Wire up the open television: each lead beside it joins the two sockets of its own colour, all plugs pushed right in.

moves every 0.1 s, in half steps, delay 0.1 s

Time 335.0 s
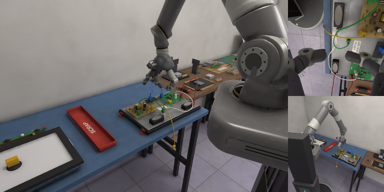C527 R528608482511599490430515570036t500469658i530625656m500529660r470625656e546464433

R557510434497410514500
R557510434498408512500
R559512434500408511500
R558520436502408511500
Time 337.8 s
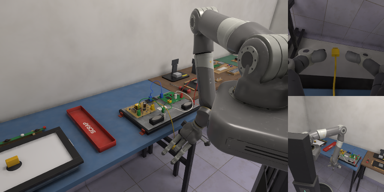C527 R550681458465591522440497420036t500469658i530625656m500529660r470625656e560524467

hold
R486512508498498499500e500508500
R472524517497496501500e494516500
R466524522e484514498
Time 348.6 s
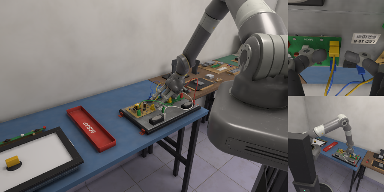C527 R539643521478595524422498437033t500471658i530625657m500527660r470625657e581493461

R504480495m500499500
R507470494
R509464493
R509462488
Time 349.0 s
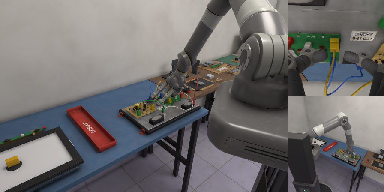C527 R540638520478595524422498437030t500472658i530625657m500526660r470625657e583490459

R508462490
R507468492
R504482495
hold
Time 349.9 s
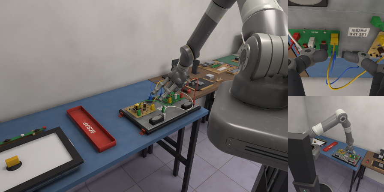C527 R542631517478595524422498437030t500472658i530625657m500526660r470625657e586483455

R503410497490500492500t500482516m500516516
R511394489489500489500t500484517
R526392471488500487500m500506508
R540402451486500486500
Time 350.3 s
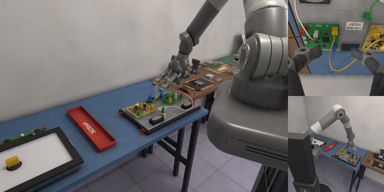C527 R543613516484597518422499437064t500456671i530625657m500543675r470625657e586472447

R554416437485500488500t500499501
R561430427485500488500
R564438426485500488500
R559442428485500488500
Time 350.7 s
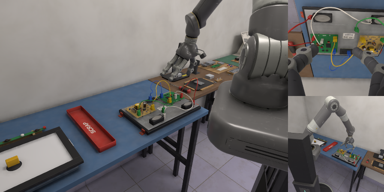C527 R554594503493599509422500437073t500450677i530625657m500546678r470625657e589457432

R547456443488500491500
R534470461492500493500
R518486479
R505496493496500499500
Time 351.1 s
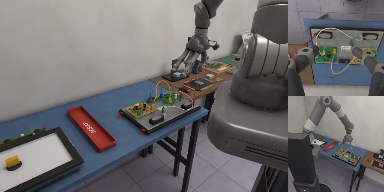C527 R565584490499600502422500437072t500451676i530625657m500546678r470625657e589449419

hold
hold
hold
R500500500
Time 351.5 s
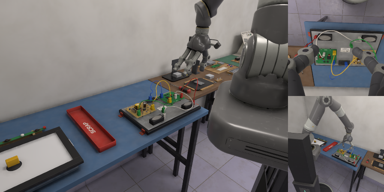C527 R565583489500600500422500437071t500451676i530625657m500546678r470625657e589449419

hold
hold
hold
hold
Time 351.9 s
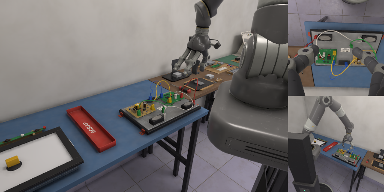C527 R565583489500600500422500437071t500451676i530625657m500546678r470625657e589449419

hold
hold
hold
hold
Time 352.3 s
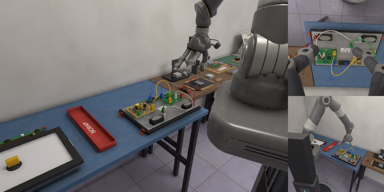C527 R565583489500600500422500437071t500451676i530625657m500546678r470625657e589449419

done
